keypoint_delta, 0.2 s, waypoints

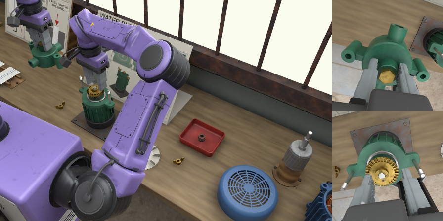R -215 674 766, 0 100 0, 82 0 -57, 44. L -394 594 860, 0 100 0, 89 0 -46, 31. Base. Camera 863, 1 72 69, 100 -2 0

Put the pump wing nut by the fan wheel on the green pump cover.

R549477464503500502499500498 L501497499490500504508500495
